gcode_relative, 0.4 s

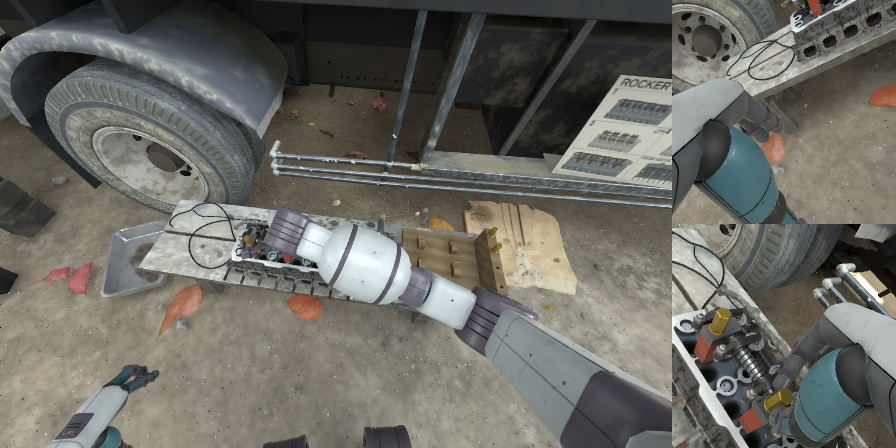R 664 106 522, 0 -1 -100, 97 23 0, 6, tips 18 39 153, 29 76 154, 9 56 87. L 282 423 493, 0 0 -100, -100 0 0, 119, tips 21 13 152, 30 -130 154, 6 -130 154. Base. Head -6 55. Camera 257 -7 1189, 57 -6 -82, -10 -100 0

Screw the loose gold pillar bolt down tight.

T1 G91 G1 X0.0 Y0.0 Z0.0 A0.0 B0.0 C0.0 S0.5
T1 M100 (thumb) 2.6 11.2 -0.7
T1 M100 (index) -0.3 -11.5 -1.6
